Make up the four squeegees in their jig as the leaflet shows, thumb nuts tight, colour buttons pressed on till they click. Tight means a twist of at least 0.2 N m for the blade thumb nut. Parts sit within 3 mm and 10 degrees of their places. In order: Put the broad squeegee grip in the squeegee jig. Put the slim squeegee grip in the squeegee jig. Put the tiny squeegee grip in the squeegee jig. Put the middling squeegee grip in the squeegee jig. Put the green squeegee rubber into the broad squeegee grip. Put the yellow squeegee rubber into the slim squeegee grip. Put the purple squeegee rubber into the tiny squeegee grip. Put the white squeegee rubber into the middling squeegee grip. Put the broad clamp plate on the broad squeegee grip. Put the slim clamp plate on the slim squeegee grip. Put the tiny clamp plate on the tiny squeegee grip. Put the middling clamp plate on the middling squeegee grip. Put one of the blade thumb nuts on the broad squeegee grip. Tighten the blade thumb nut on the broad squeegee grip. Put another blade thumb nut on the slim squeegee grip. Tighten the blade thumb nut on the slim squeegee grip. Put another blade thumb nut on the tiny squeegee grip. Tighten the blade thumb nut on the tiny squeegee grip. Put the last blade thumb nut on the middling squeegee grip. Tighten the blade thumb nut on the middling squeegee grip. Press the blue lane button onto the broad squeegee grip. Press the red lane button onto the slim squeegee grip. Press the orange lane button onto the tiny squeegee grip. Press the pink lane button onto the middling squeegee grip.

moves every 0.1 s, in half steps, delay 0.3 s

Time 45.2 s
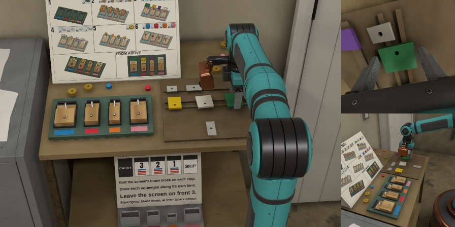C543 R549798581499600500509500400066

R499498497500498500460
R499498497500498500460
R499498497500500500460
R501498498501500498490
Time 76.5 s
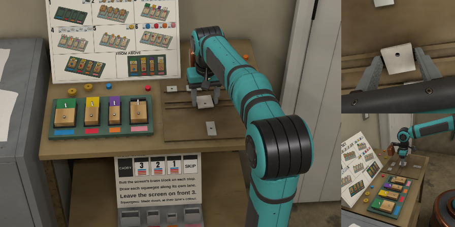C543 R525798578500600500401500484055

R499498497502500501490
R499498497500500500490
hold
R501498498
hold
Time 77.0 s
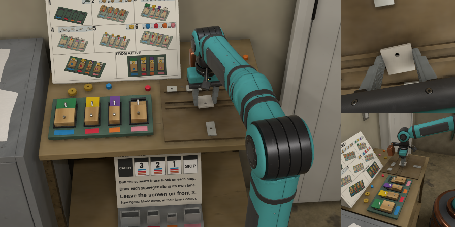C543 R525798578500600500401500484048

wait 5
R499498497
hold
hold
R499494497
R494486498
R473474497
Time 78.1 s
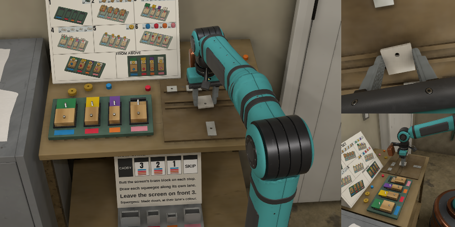C543 R525798577500600500401500484048

R442464498500502500500
R406462497500506500500
R378464497500508500500
R363470497500508500500
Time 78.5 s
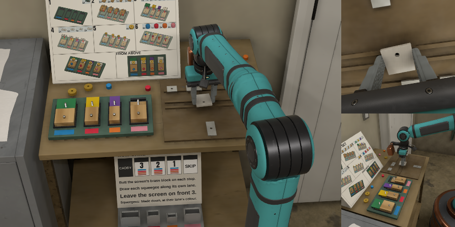C543 R523796577500600500401500484048

R357474494499508502500
R355480494501508503500
R359486495501508503500
R378496497
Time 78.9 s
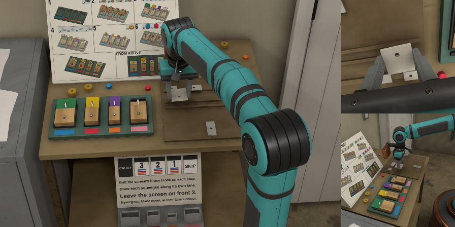C543 R502790577501600500401501489048

R406506497499504502500
R447508497
R477504497
hold
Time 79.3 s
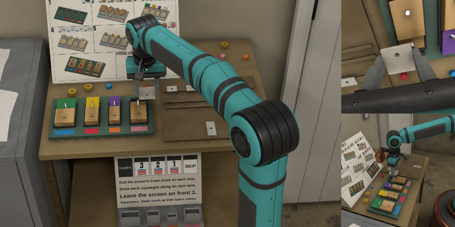C543 R479788576501600500400501493048

hold
hold
hold
hold
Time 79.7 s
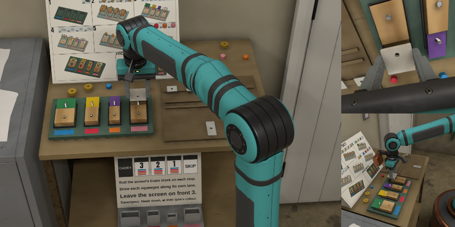C543 R474789576500600500400500494048

hold
R502498501
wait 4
R501500498
R501502498
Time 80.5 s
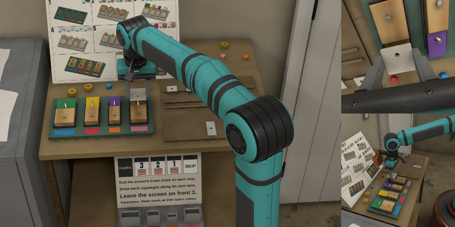C543 R474790576500600500400500493048

R501508498
R501512498
R501518498
R502524496
R502526496
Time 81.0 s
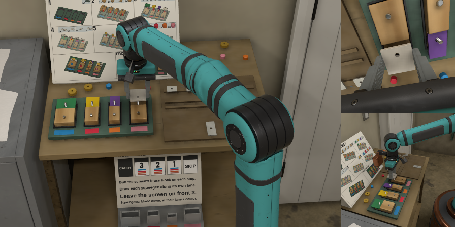C543 R474790576500600500400500493048

R501522498
R500512500
hold
hold
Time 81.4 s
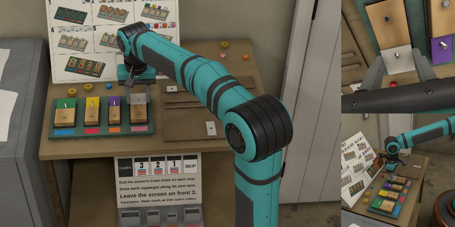C543 R474795576500600500400500493048

hold
R503498499500500500515
R503498499500500500510
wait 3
R501498498
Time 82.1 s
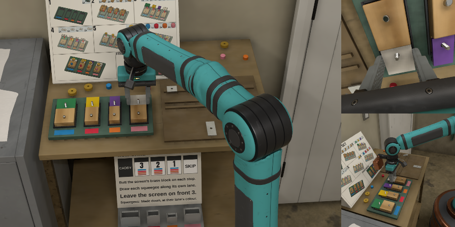C543 R474796576500600500400500494048

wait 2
R501486498
R501472498
R501456498
R506452496500504500500
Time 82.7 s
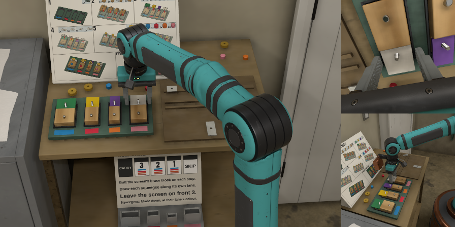C543 R474796576500600500400500494058

R527456487500520500500
R555466473500542500508
R589478459500570500500
R611490447500588500500
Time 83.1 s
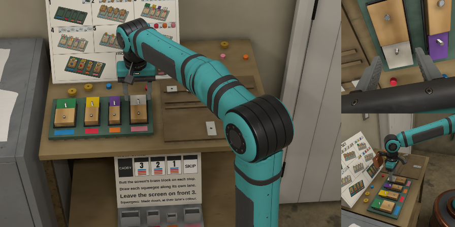C543 R474791576500600500400500494058

R623500443500600500500
R627508440500602500500
R629512441499602497500
R627516440499602497500
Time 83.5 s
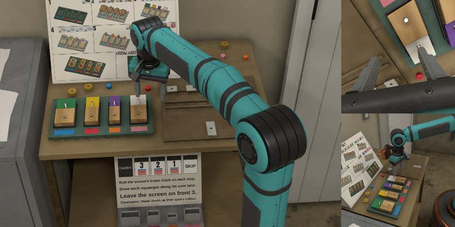C543 R484786572500600500402500522066

R626520442499602497500
R621524444501598498500
R603528452501582498500
R576530464501560498500
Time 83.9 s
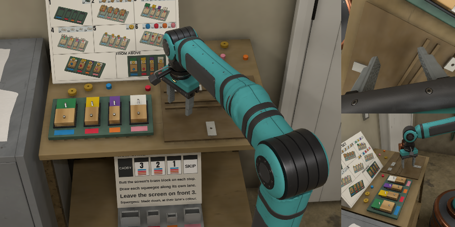C543 R508788560499600500439500579066

R543522479499534497500
hold
hold
hold
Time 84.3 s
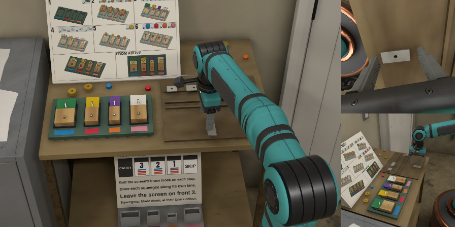C543 R527793552499600501487499599066

R501510498
R500520500
R498526499
R498520499
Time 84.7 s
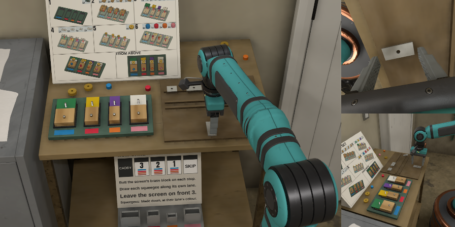C543 R529795551500600500493500600066

R501514498
R501508498
R501506498
hold
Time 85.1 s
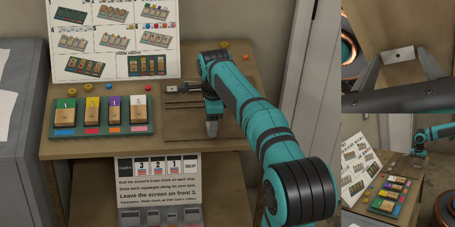C543 R529799551500600500493500600066

hold
hold
R501498498500500500460
R501498498500500500460
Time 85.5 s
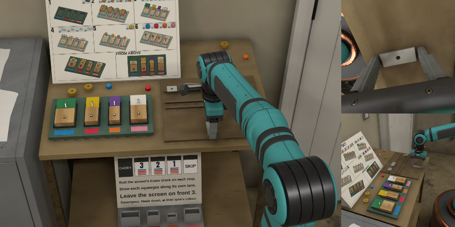C543 R529800551500600500493500600066

R501498498500500500460
R501498498500500500490
R501498498500500500490
R501498498500500500490
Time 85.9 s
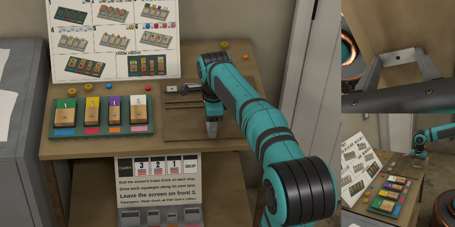C543 R529800551500600500493500600057

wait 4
R500492500
R496486500502498501500
R477472503502490501500
R452460506500480500500
R417454513500466500500
R386458519500454500500
R367464522499446502500
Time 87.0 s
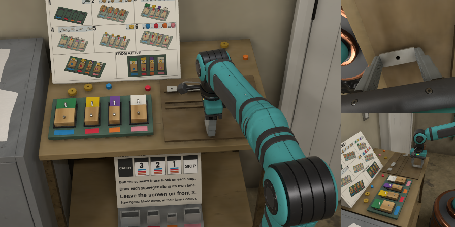C543 R527798551500600500490500599057

R360470524499444502500
R358474523499442502500
R357478525499442502500
R355480524499442502500
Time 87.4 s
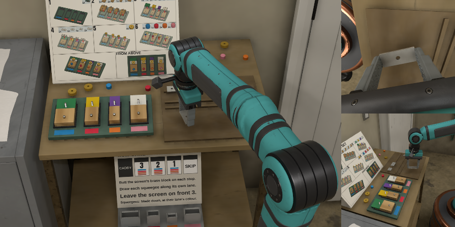C543 R508791555501600500463500593057

R357484525499442502500
R357486525501442503500
R357488525501442503500
R357490525501442503500
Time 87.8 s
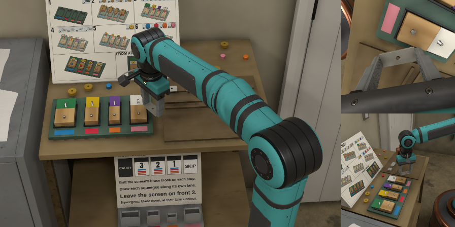C543 R486787559501600500437501578057

R357492525499442502500
R357496525499442502500
R357498525499442502500
R357504525499442502500
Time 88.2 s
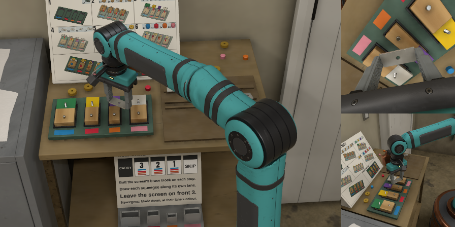C543 R458785564501600501412501547057

R364510523499444502500
R389520521499454502500
R420526514501466503500
R458520506501482503500
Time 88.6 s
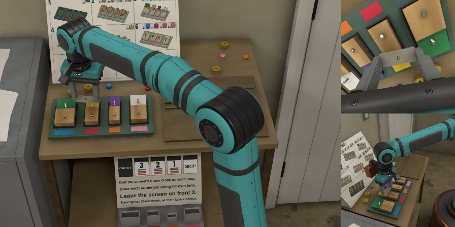C543 R432785568501600500401501513057

hold
hold
hold
hold
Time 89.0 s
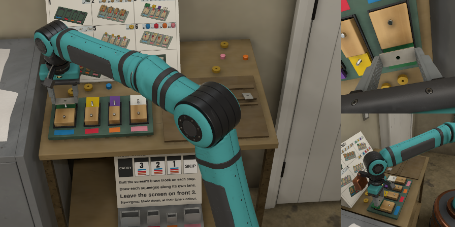C543 R419790571500600500400500494057

R502500501
R502504501
R502508501
R502510501
R503514499
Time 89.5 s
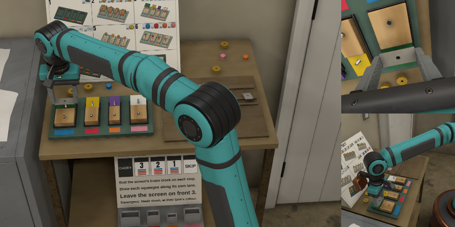C543 R419790571500600500400500494057

R503516499
R503516499
R503512499
R503506499
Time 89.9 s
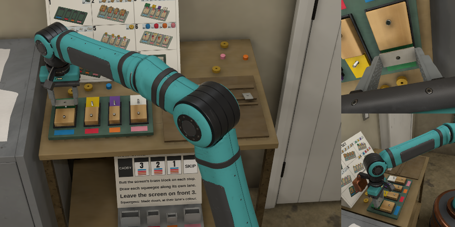C543 R419792571500600500400500494057

hold
hold
R503498499500500500514
R503498499500500500510
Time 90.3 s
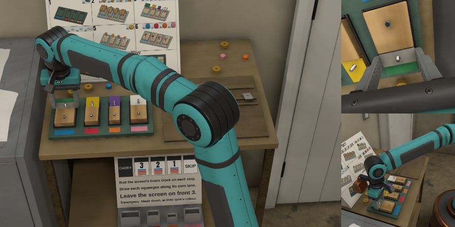C543 R419795571500600500400500494057

hold
hold
hold
hold
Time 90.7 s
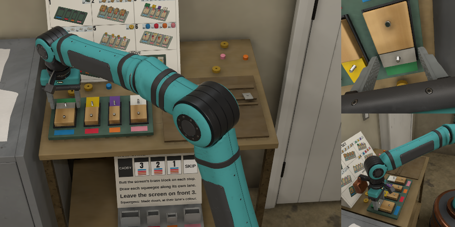C543 R419795571500600500400500494067

hold
R503474499
R509452499500502500500
R538440503497510501500
R573450507496522500500
R612464512494534500500
R634474513494540498481
R644484515493542497500
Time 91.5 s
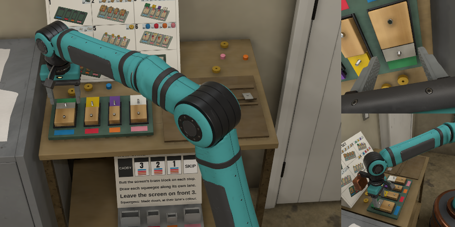C543 R420789571500600500400500496067

R646488513493544497500
R645492515493544497500
R648494514493544495500
R648494514493544495500
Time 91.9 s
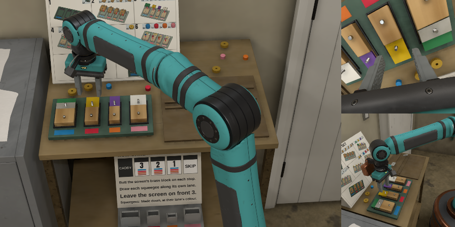C543 R441784573500600496402501518048

R647496516492544492500
R647498516492544492500
R647500516492542492500
R648502514492542492500
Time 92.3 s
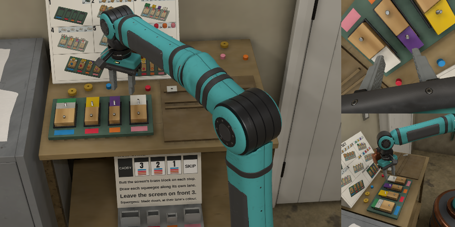C543 R466783576500600491410504543048

R646502513493542491500
R645504515493544491500
R645504515494544489500
R647506516494544489500
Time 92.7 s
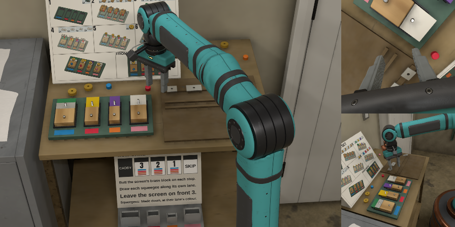C543 R492783579500599486425509565048

R648508514494542489500
R648510514494542489500
R645512515494542489500
R643516516495542487500
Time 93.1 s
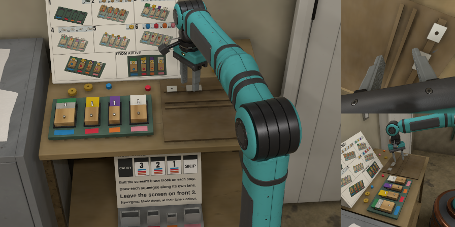C543 R514784582501598483442515580048

R639522515495542487500
R616526512494534489500
R586528508495524491500
R548520505498512495500
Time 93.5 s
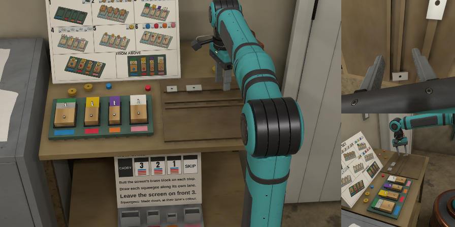C543 R539786584501598478466521592048

R519510501500506496500
hold
R499498497
hold
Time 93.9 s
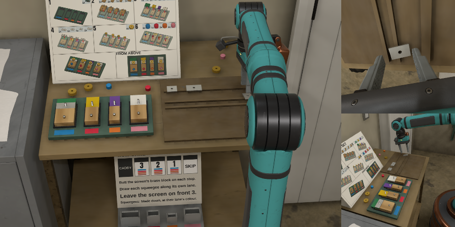C543 R559792587502597475486525596048

hold
hold
hold
R496498498
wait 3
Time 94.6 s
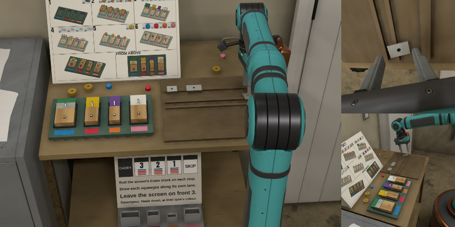C543 R560792587503597475488525596048

hold
R500504496506498502500
R500510496509498504500
R499516493
R499518493
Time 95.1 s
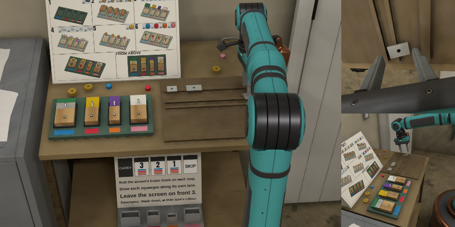C543 R559792587503597475488525596048

R499520493
R499520493
R500516494
R500512496
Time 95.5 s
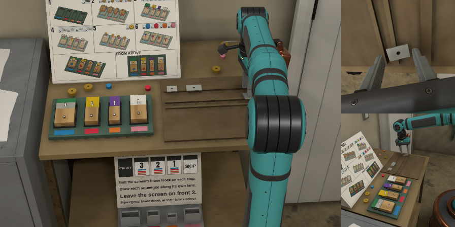C543 R559794586501598478486521597048

hold
hold
hold
R499500497499500502460
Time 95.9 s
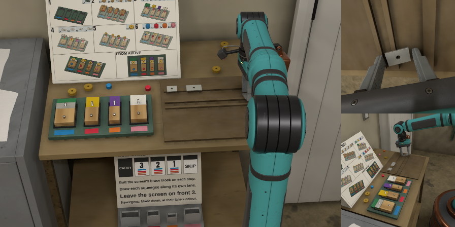C543 R559798586501598479486521597048

R499500497499500502460
R499500497500500500460
R499498497500500500490
R499498497500500500490
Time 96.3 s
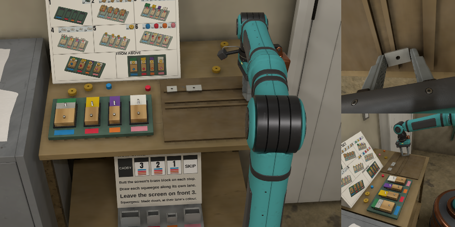C543 R559799586501598479486521597039

R499498497500500500490
hold
hold
hold
hold
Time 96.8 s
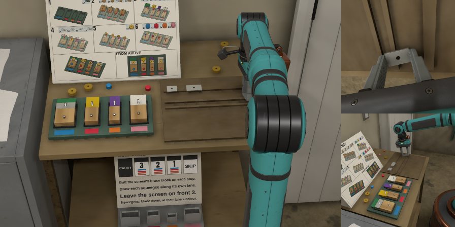C543 R559799586501598478486522597039

R500486500
R495472502500498500500
R472460499501490503500
R440456494504480506500
R400460486505466509500
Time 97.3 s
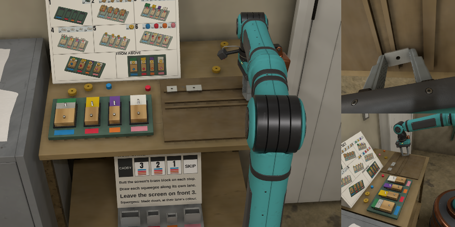C543 R559798586501598478486521597039

R371464483507456509500
R352472481508448512500
R345476481508448512500
R344480480507446514500
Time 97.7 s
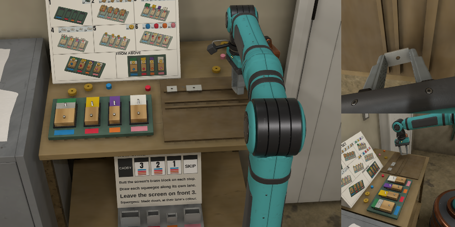C543 R551792585501598480476520595039

R345482481508448512500
R345486481508446512500
R345488481509446510500
R344490480509446510500
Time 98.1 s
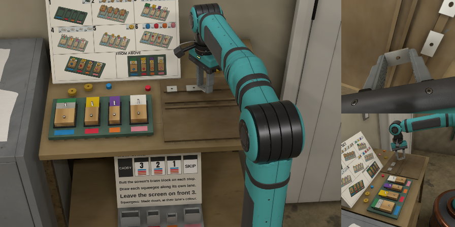C543 R522787582500599485443513581039

R344492480509446510500
R345494481509446510500
R345496481508446508500
R345498481508446508500
